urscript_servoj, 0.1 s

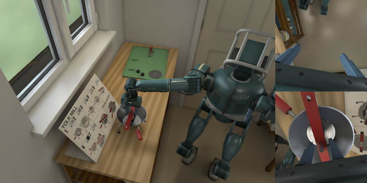R joints 123 -14 112 90 57 79 -86, 444 -440 139, 0 -1 -100, 34 -94 1, 41. L joints 160 22 -129 75 -30 106 -141, 386 157 401, 0 0 -100, 0 100 0, 110. Torso joints 260. Base. Camera 1069 30 1054, -60 -41 -69, -57 82 0
servoj([2.1407, -0.2420, 1.9482, 1.5667, 1.0035, 1.3766, -1.5052]) # right
rq_move(161) # right
servoj([2.7986, 0.3775, -2.2448, 1.3126, -0.5237, 1.8564, -2.4546]) # left
rq_move(0) # left
set_torso([0.260])
set_base([0.000, 0.000, 0.0000])

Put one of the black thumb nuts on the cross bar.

servoj([2.1743, -0.2369, 1.9153, 1.5501, 0.9724, 1.4239, -1.4911]) # right
servoj([2.7994, 0.3777, -2.2446, 1.3136, -0.5235, 1.8562, -2.4540]) # left
